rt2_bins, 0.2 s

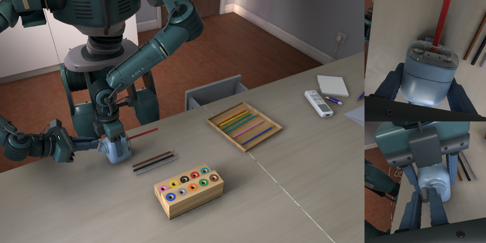R 379 -145 82, -15 89 -43, 99 16 -1, 14. L 387 -83 49, 1 0 -100, 99 17 1, 61. Base. Camera 1124 -171 762, -70 31 -65, 40 91 0

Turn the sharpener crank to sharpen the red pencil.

0 150 132 128 128 128 128 227 128 128 128 128 128 128 154 128 128 128
